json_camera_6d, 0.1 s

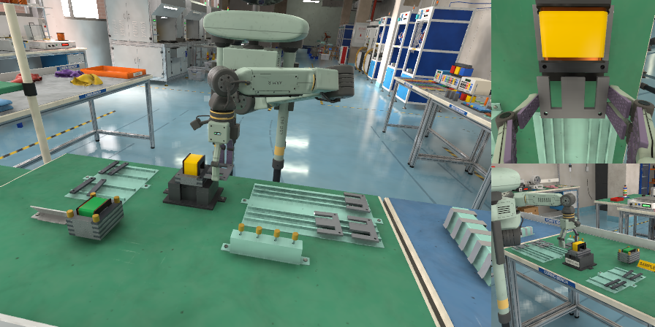R -72 15 831, -6 91 42, 18 -40 90, 96. Base. Camera 466, 6 -91 -42
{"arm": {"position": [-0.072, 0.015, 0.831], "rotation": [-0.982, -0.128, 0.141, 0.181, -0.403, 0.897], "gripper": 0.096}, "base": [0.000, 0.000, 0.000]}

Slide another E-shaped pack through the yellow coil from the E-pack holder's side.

{"arm": {"position": [-0.077, 0.016, 0.832], "rotation": [-0.982, -0.128, 0.142, 0.182, -0.403, 0.897], "gripper": 0.086}, "base": [0.000, 0.000, 0.000]}
